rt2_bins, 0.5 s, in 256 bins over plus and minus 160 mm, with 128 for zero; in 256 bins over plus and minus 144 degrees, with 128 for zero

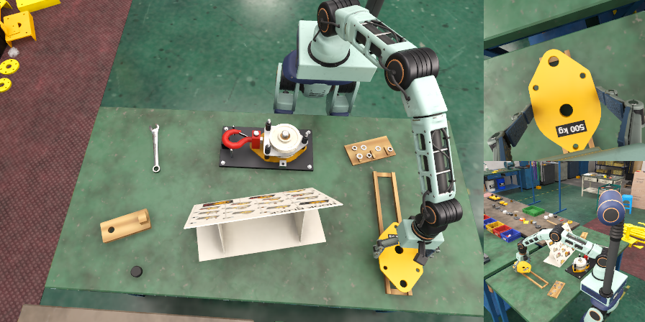R 703 223 42, 20 1 -98, 0 -100 -1, 130. Base. Camera 920 -227 1096, -44 -5 -90, -7 100 -2

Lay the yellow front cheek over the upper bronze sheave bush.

0 80 114 157 128 128 120 30 128 128 128
